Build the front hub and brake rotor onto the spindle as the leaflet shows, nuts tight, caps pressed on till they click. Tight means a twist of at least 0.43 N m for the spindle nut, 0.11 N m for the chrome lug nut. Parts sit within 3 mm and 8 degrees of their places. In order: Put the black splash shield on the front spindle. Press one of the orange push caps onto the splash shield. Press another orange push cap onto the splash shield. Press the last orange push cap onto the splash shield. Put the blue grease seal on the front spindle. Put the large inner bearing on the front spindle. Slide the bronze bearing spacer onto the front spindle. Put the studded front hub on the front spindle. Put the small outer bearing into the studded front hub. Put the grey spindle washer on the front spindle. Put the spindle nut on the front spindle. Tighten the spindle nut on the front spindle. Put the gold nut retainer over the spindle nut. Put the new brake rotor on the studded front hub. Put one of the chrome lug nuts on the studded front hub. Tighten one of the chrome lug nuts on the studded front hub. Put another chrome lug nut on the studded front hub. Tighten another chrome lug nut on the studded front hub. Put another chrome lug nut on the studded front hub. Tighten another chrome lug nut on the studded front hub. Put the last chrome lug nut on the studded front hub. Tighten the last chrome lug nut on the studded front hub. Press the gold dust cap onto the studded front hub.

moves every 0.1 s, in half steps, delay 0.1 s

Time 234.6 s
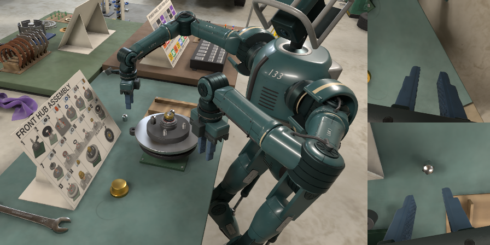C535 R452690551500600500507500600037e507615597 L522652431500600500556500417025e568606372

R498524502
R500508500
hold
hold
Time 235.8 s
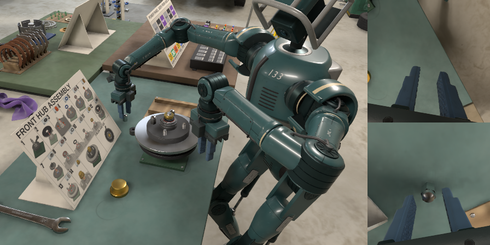C535 R446704552501600500549500587037e503622592 L522651431500600500556500417025e568606372

R500518500
hold
R500500500
hold
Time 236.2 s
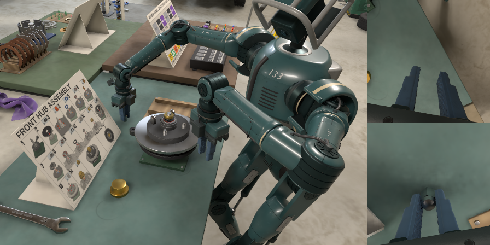C535 R446707552500600500549500587019e503623592 L522651431500600500556500417025e568606372

R500500500
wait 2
R500478498
R502456496500496500500
R507440492500478500500e507468509
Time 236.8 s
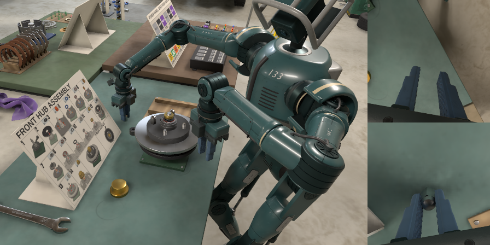C535 R446704552500600500549500587018e503621593 L522652431500600500556500417025e568606372

R511436489500456500500
R517432483500430498500
R524432478500410498500
R526430472498402500500
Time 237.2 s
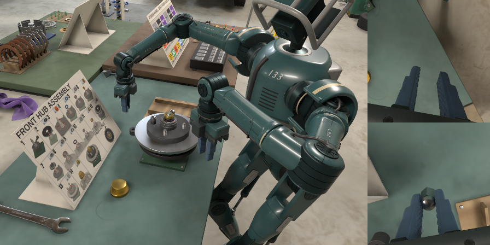C535 R449690549500600500512500599018e505615595 L522651431500600500556500417025e568607372

R526430472498400500500
R526430472500400498500
R526432472500398498500e504474500
R526432472498400498500e504470498
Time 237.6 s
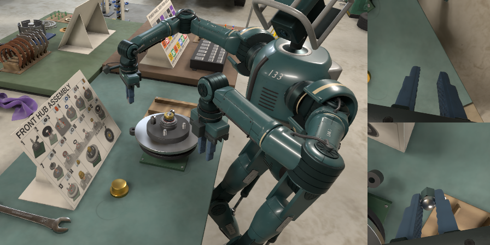C535 R455675543500600500442500581018e507610596 L522651431500600500556500417025e568606372

R526432472498400500500
R530438470500400500500
R533444466500398500500
R535452463500398498500
